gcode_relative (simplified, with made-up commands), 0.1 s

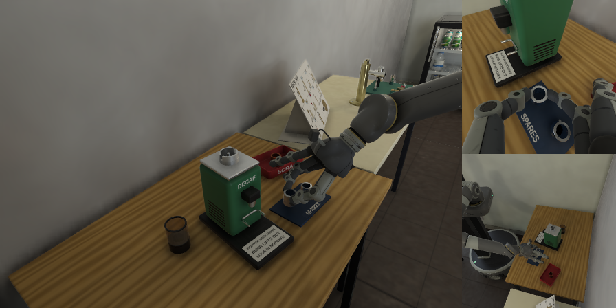R 539 -323 58, 62 38 -68, 52 -85 0, 28, tips 0 -26 175, 30 108 170, 0 25 177, -30 102 173. Camera 420 292 544, 36 -78 -51, -92 -39 -6

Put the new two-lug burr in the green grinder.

G91 G1 X0.5 Y0.4 Z15.4 A-0.5 B-0.1 C-2.7 S12.7
M100 (ring) 0.0 -1.5 0.6
